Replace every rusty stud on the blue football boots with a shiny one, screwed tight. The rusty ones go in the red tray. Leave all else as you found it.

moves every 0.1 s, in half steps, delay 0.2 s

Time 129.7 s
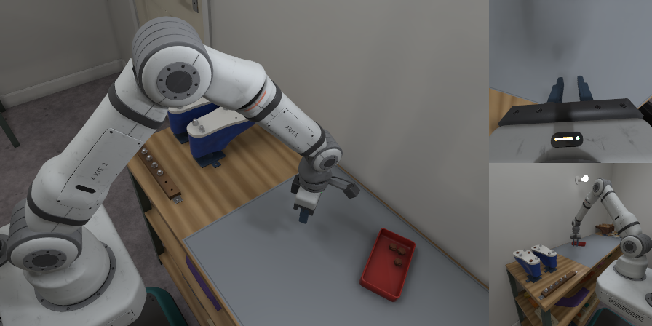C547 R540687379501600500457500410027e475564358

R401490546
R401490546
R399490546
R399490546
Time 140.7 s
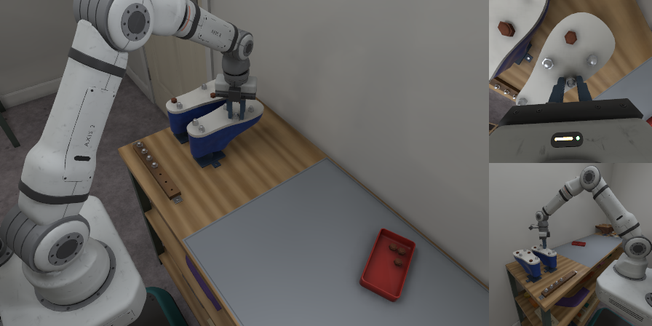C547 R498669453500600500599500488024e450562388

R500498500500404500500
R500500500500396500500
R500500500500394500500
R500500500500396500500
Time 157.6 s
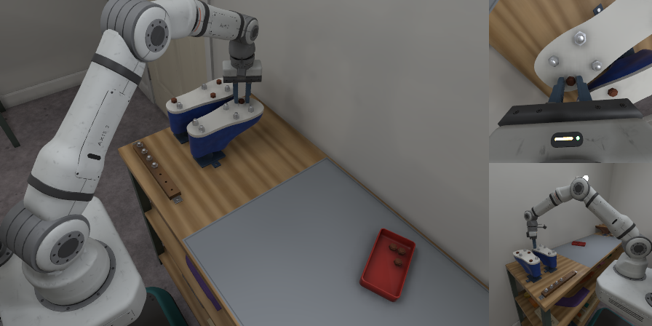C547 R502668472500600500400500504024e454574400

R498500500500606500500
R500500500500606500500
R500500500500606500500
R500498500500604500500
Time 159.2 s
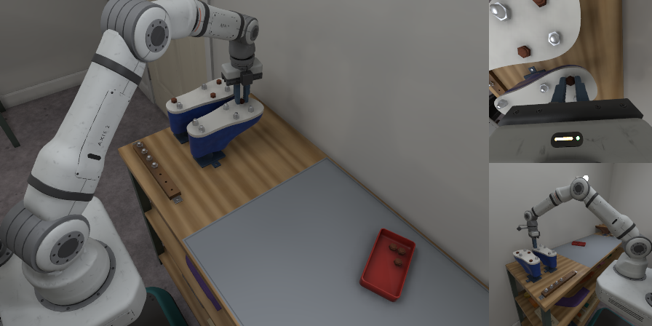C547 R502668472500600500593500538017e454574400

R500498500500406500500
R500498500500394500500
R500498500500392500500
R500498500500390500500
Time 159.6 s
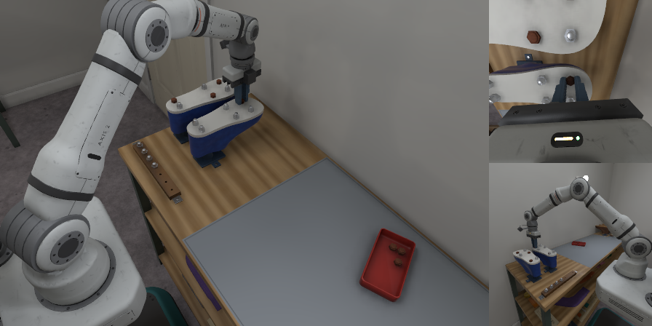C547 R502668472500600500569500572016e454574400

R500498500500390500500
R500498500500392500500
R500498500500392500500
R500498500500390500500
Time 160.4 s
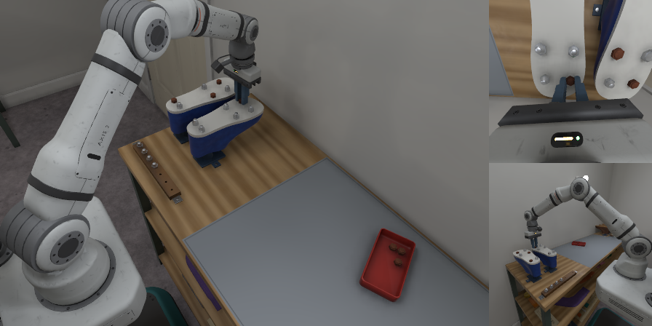C547 R502668472500600500424500565016e454574400

R500498498498390500500
R500498498500390500500
R500498498500392500500
R500498498498392500500
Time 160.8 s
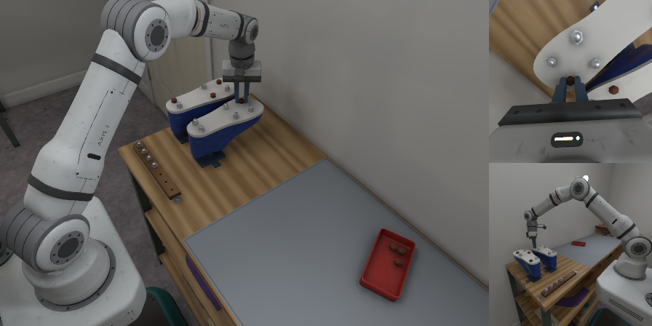C547 R502668472500600500400500499016e454574400

R502498498498390500500
R502498498500390500500
R502498498500398500500
R502498498500436498500
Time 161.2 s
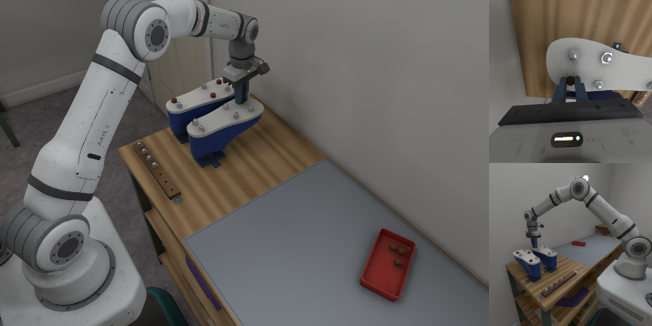C547 R502668472500600500432500427016e454574400

hold
R502498498500496500500
hold
hold
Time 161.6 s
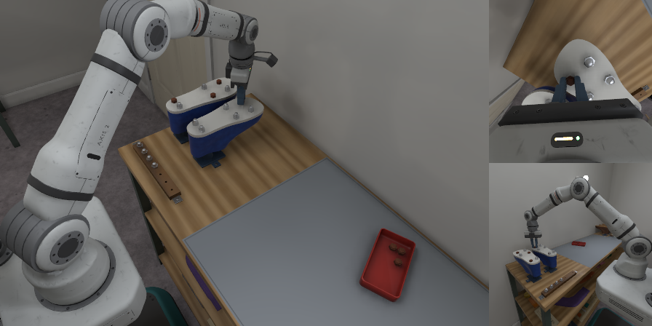C547 R502668472500600500485500401016e454573399

R502498498498504498510
R502498498500506498508
R502498498500512500500
R500498500500520500500
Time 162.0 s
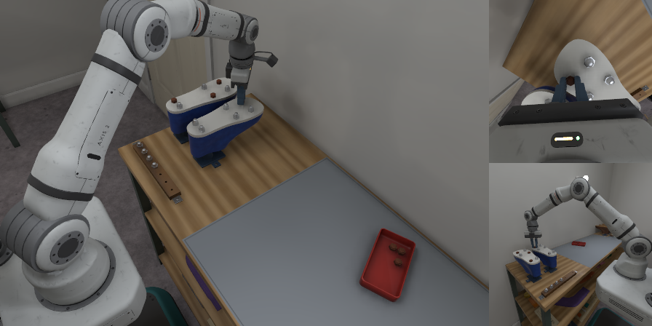C547 R502668472500600500485500401016e454574400

R500500502500540500500
R498500500500562500500
R500500498500584500500
R500500500500598500500
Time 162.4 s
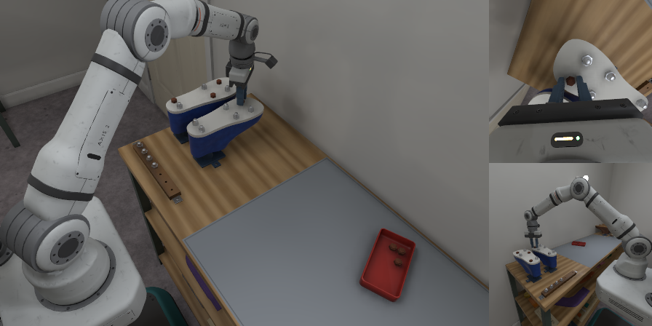C547 R502668472500600500468500405024e454574399

R500500500500604500500
R500500500500604500500
R500500500500604500500
R500500500500606500500
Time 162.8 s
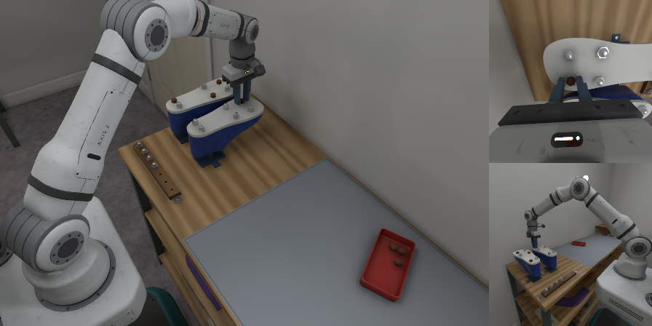C547 R502668472500600500415500448024e454574399

R498500500500606500500
R498500500500604500500
R500500500500604500500
R500500500500606500500
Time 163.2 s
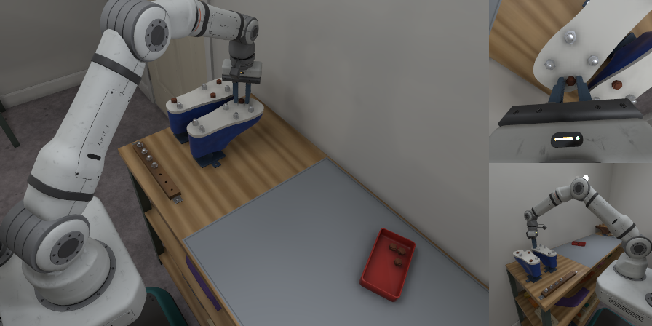C547 R502668472500600500403500523024e454574400

R500498500500606500500
R500498500500604500500
R500500500500604500500
R500500498500606500500
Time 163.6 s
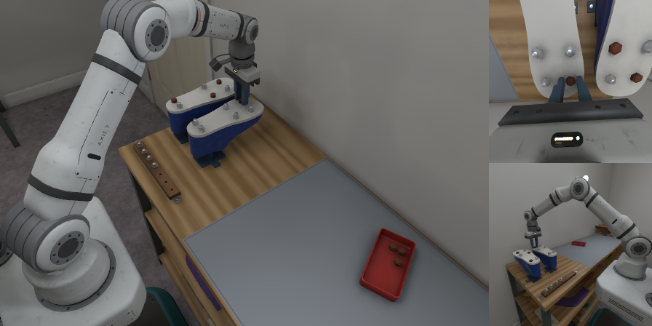C547 R502668472500600500448500585024e454574400

R500500498502606500500
R500500500502606500500
R500500500500604500500
R500498500500602500500
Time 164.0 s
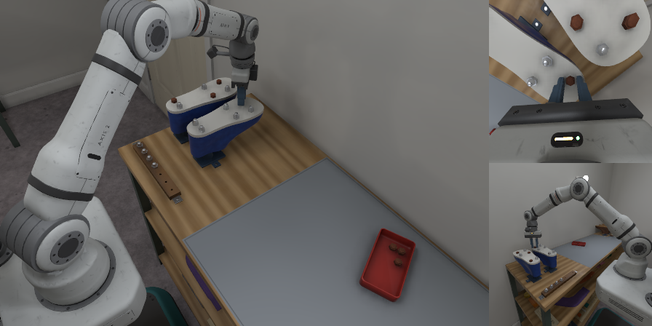C547 R502668472500600500514500599024e454574400

R498498500500590500500
R498498500500574500476
R500500500500546500500
R500500500500520500500
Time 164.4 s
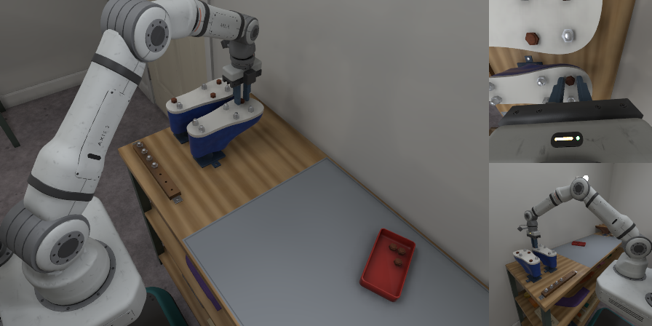C547 R502668472500600500583500556024e454574400

R500500500500496498500
R500500500500474498500
R500498500500438500500
R500498500500406500500
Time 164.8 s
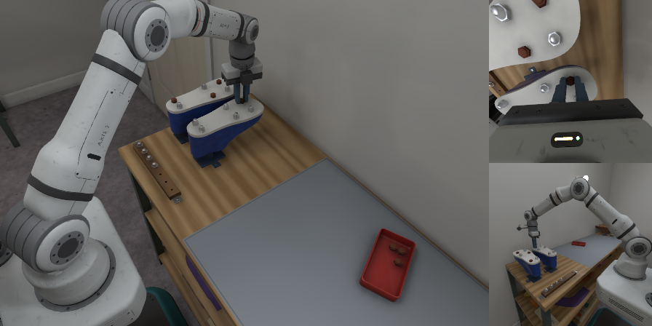C547 R502668472500600500592500539016e454574400

R500498500500394500500
R500498500500392500500
R500498500500390500500
R500496500500390500500
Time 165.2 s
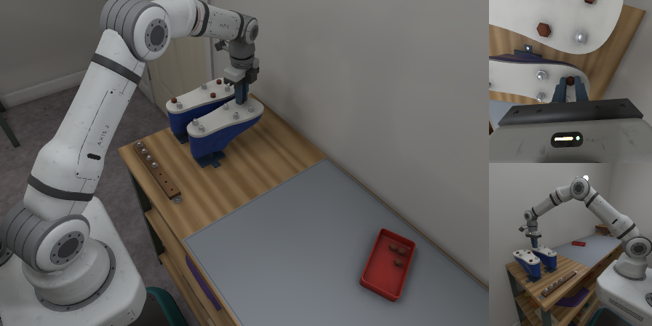C547 R502668472500600500554500584016e454574400

R500496500500392500500
R500496500500392500500
R500496500500390500500
R500496500500390500500
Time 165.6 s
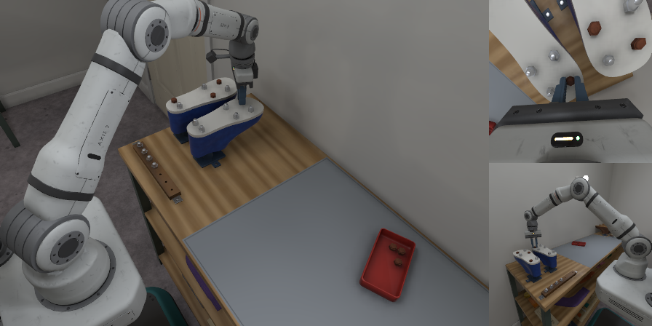C547 R502668472500600500475500597016e454574400

R500496500500392500500
R500494500500392500500
R500494498500390498500
R500494498500390498500
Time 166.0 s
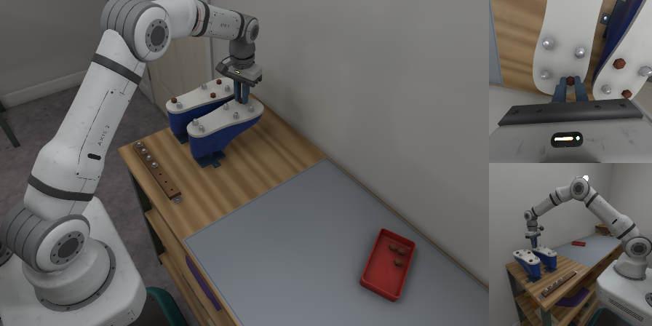C547 R502668472499600500412499548016e454574400

R500494498500390500500
R500494498500392500500
R500492498500392500500
R500492498500390498500
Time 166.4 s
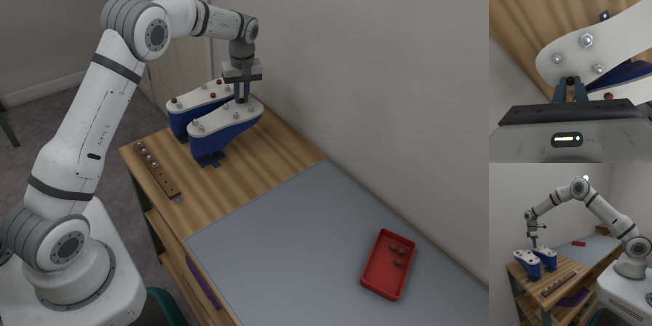C547 R502668472499600500405500469016e454574399

R500492498500390498500
R500492498500398500500
R502492500500436500500
R500500500
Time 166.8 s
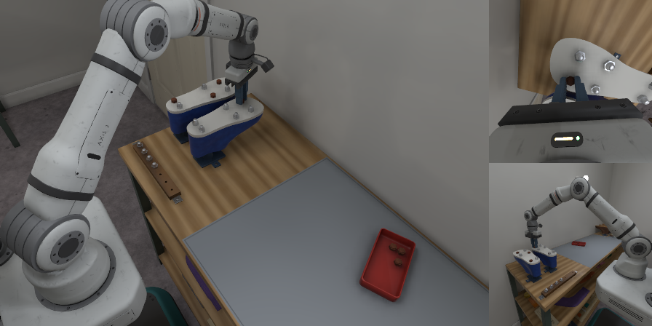C547 R502668472500600500457500409016e454573399

hold
R498500498500500500500
hold
R500496500
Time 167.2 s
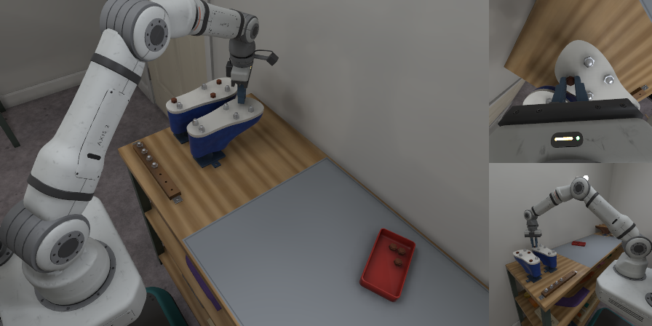C547 R502667472500600500484500401016e454573399

R500476498
R503456494
R517460477500502500500
R533476457500504500500
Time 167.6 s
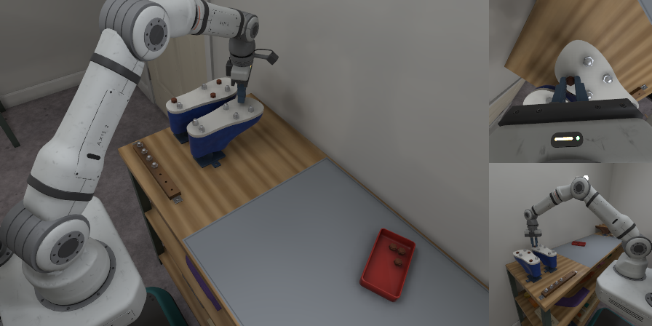C547 R502665472500600500484500401016e454572399

R551490437500504500500
R560498420498506500500
R565504415498506500500
R567508415500506500500
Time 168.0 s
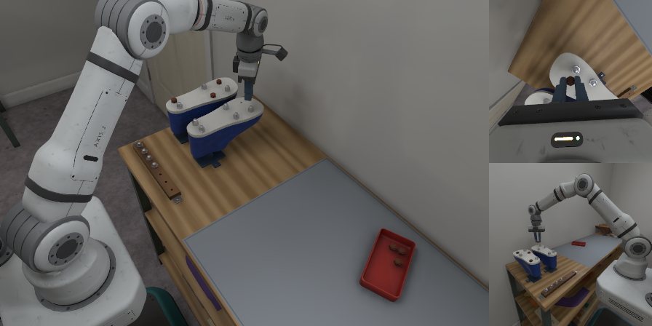C547 R509659463500600500482500402016e455569393

R567512415500506500500
R566514413500506500500
R565520415500506500500
R565522417498506500500
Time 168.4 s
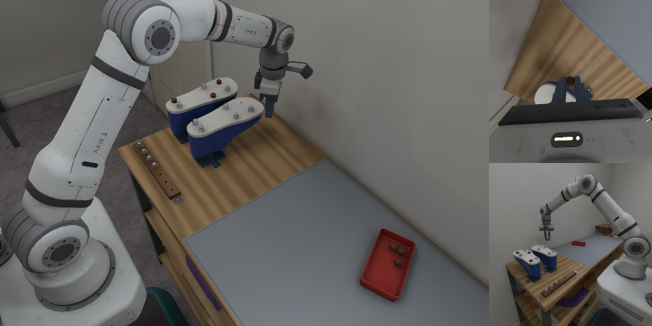C547 R522661447500600500478500402016e462566384

R565522417498506500500
R567522417500506498500
R567522415500506498500
R565522415498506500500
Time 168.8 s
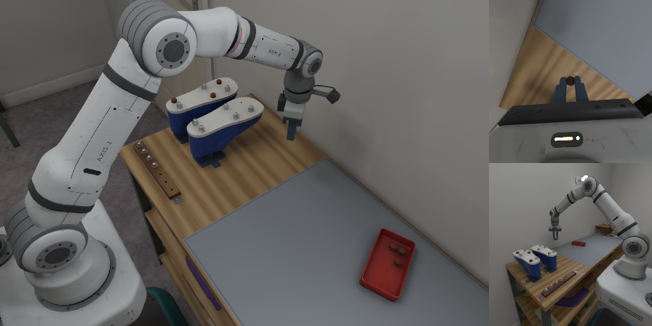C547 R536665429499600500474500403016e469567377

R565522417498506500500
R565522417500506500500
R565522415500506500500
R565522415500506500500
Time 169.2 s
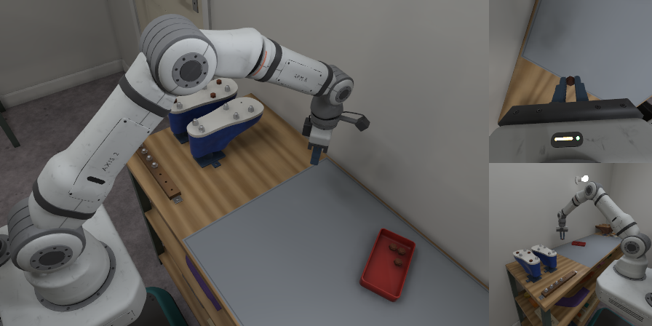C547 R553670408500600500469500405016e478571370

R565522417500506498500
R565522417500506498500
R567520417498506500500
R567522417498506500500
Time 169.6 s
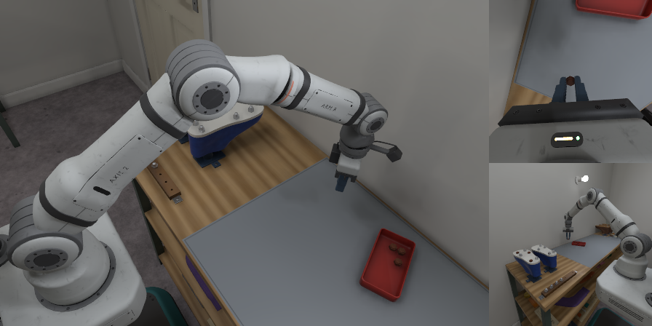C547 R567676390500600500465500406016e487577362

R565522417
R565522417500504498500
R562522420500506498500
R557524427500506500500
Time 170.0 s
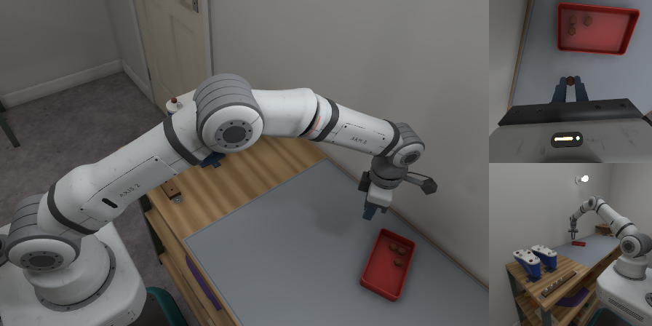C547 R581680372499600500461500408016e496587354

R540528449500504500500
R524532470
R509520487
hold
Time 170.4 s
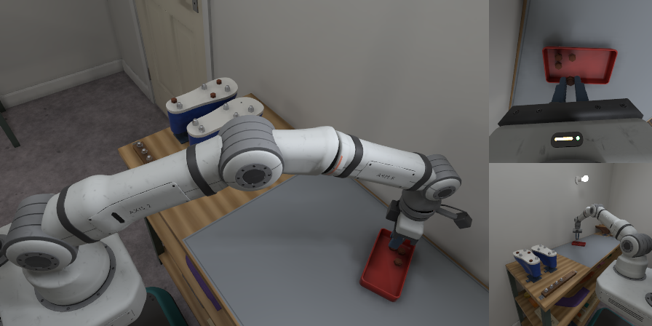C547 R593686357499600500458500409016e504600347

hold
hold
hold
hold
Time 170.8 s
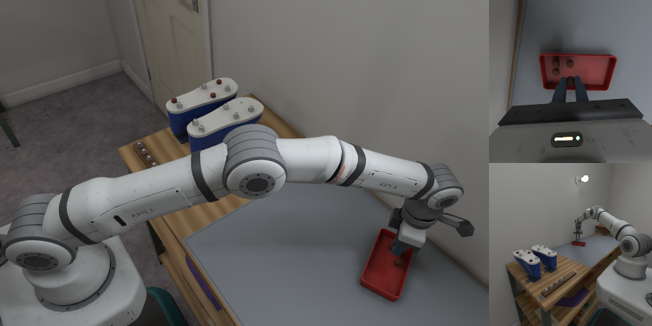C547 R594689355500600500458500409016e505602346

R502518500
R502536500
R502546500
R500544500
R498534500
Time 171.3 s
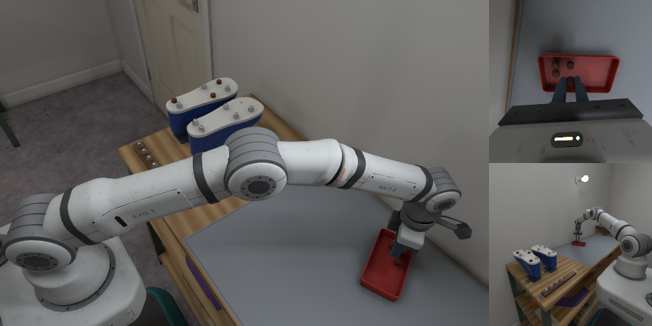C547 R595692355500600500458500409016e506605346

R500526500
R500514500
R500508500500500500510
R500504500500500500508
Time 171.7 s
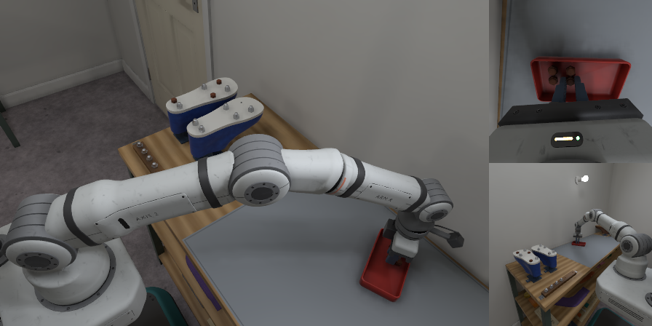C547 R595700355500600500458500409016e508608346

hold
R500500500
hold
hold
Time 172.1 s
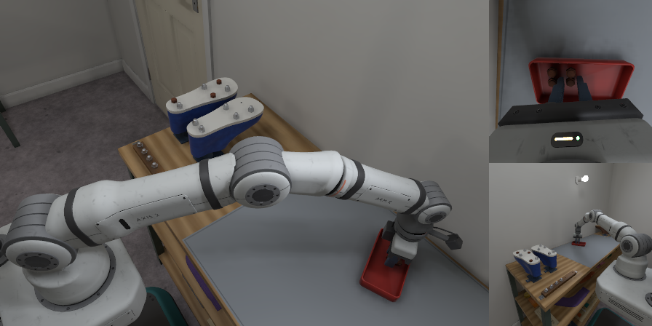C547 R595702355500600500458500409024e508609346

hold
R498472500500500500503
R493448503
R471446513
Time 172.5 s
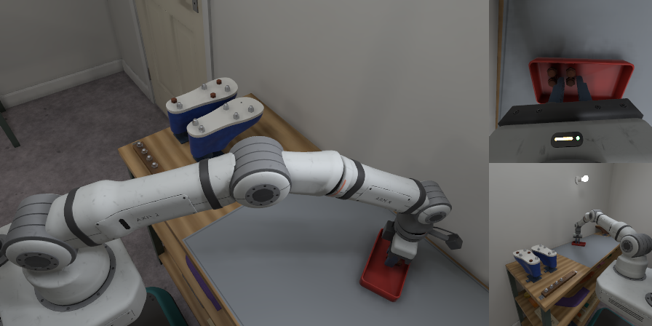C547 R595701355500600500458500409024e508609346

R446462526
R424470536
R408472543
R401474548
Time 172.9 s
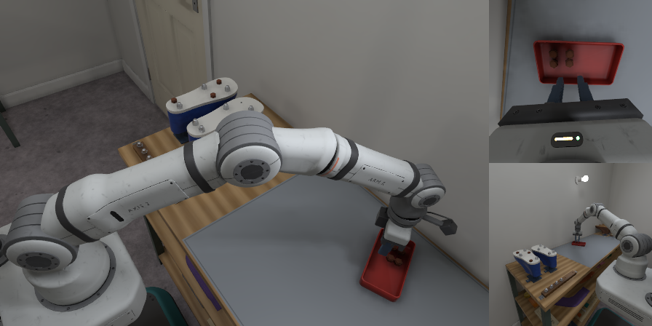C547 R587691359500600500458500409027e503597348

R401474548
R401474548
R401474548
R401476548
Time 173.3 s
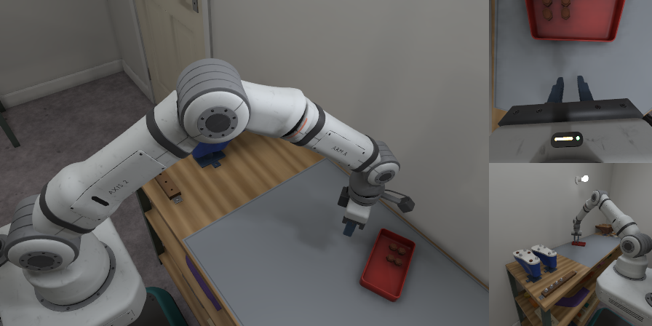C547 R566685369500600500458500409027e490578352

R401476546
R401474546
R401474546
R403476548
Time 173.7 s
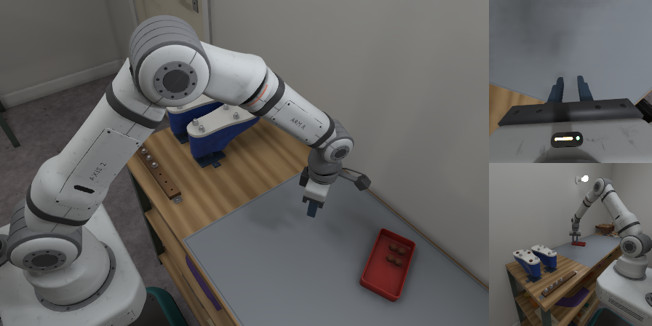C547 R544680379500600500457500409027e476564356

R403476548
R401474548
R401474546
R401474546
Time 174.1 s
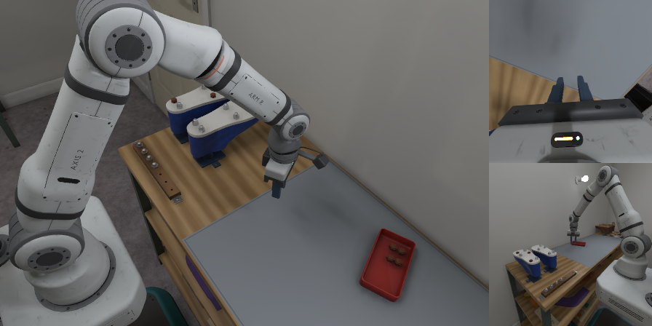C547 R523675390500600500457500409027e461555359

R403476547
R403476548
R403474548
R403474548
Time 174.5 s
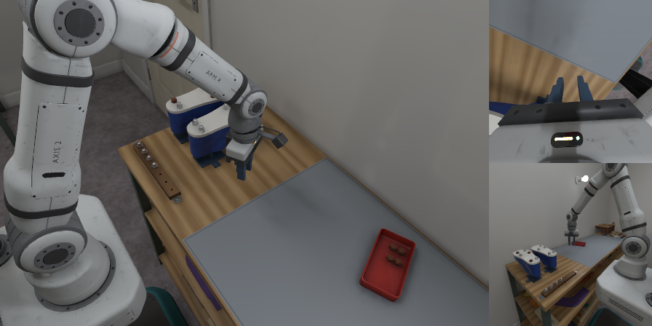C547 R501669400500600500458500409027e446548359

R403474548
R403476547
R408482545
R419498541
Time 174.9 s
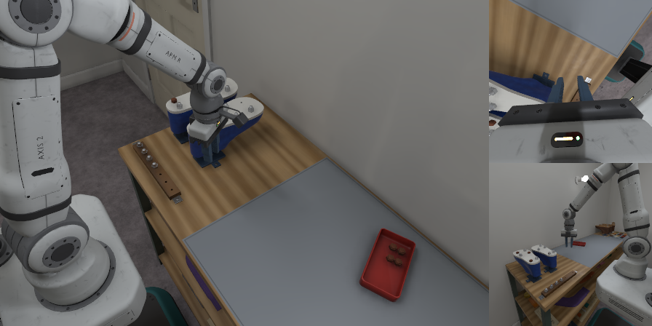C547 R480663410500600500457500409027e433544358

R425518539
R427540539
R423558540
R421568540
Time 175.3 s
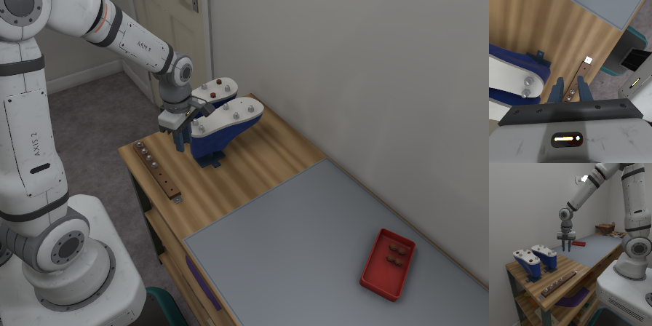C547 R464664418500600500457500409027e427543358

R423570540
R428572537
R437570533
R455562522
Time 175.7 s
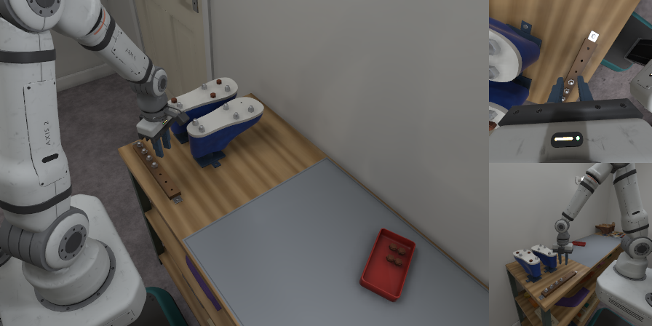C547 R445679427500600499457500409027e426546371

R475550513
R489528506
hold
hold
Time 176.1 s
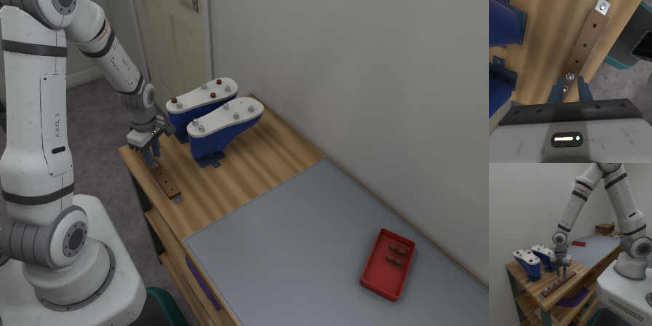C547 R437692431500600499457499410027e425552384

hold
R500514500
R498528498
R498530498
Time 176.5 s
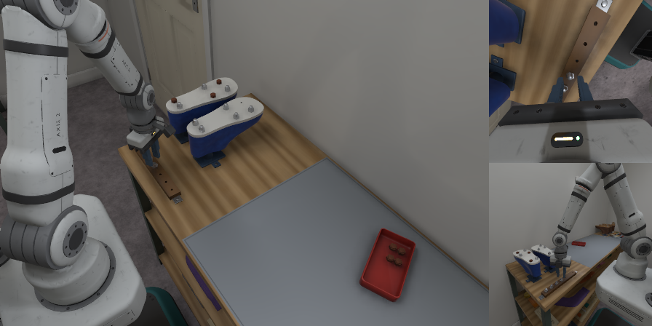C547 R436692431500600500457500410027e425553385

R500522500
R500514500
R500508500
hold
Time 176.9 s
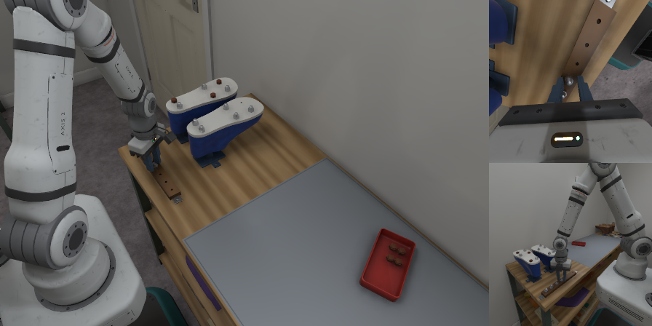C547 R436698431500600500457500410027e426555389

hold
R500500500500500500473
hold
hold
hold
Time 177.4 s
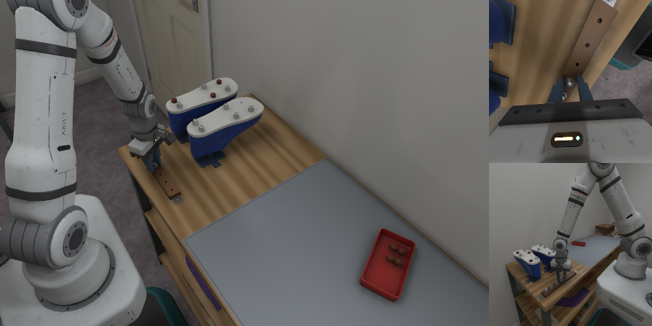C547 R436699431500600500457500410027e426556390

hold
hold
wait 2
R500470498500496500500
R504438501500490500500
